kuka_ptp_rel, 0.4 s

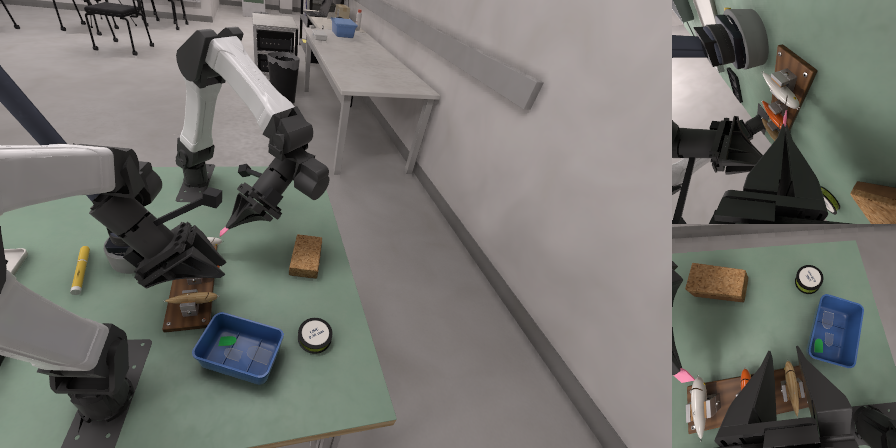R joints 86 -17 134 67 126 -102, 206 -127 112, 58 -10 -81, 11 -98 19, 32. L joints 41 21 100 67 39 -35, 202 18 86, -58 -53 -62, 70 6 -71, 0. Camera 325 -536 567, 14 75 -64, 99 -9 11

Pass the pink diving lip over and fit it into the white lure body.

L: PTP_REL {A1 0.90, A2 1.53, A3 -0.98, A4 1.13, A5 0.35, A6 0.29}
L: GRIP(0.0)
